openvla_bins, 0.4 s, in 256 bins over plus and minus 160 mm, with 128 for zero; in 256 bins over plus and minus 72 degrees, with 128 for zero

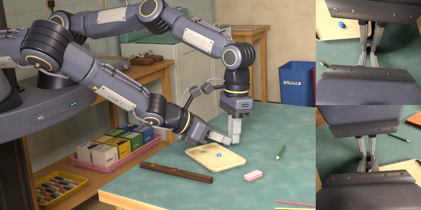R 180 92 1239, 87 36 35, 27 26 -93, 14. L 205 89 1245, -1 96 27, -26 -26 93, 12. Camera 1254, -8 -95 -29

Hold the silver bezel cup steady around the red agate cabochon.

128 128 128 128 128 128 30 128 128 128 128 128 128 41
